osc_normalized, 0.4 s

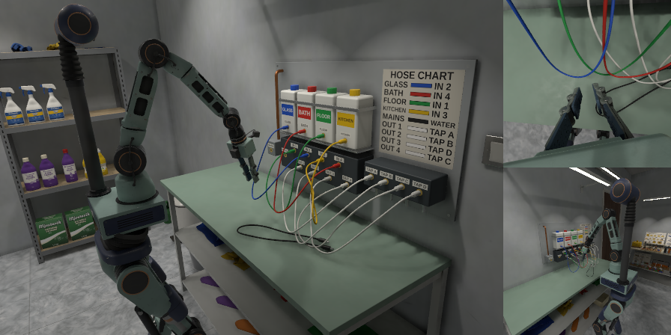R 492 -38 202, 32 10 -94, 28 -96 -1, 28. Base. Camera -203 -1215 700, 48 82 -32, 85 -53 -6

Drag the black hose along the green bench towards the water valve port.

[-0.365, -0.122, -0.373, -0.028, 0.072, 0.122, 0.60, 0.000, 0.000, 0.000]
